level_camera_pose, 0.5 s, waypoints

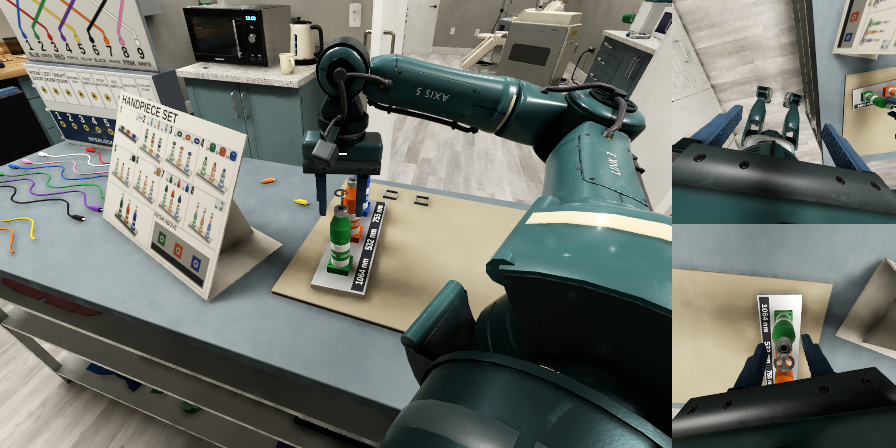R 8 292 418, -1 100 0, -100 -1 4, 48. L -241 55 129, 0 100 0, 68 0 73, 110. Base. Head -47 38. Camera 456, 0 62 79, 100 0 0
R502573354499600500400499504048 L440514282500600500568500573110 B500500500 E500500

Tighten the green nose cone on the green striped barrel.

R497556344499600500400499503048
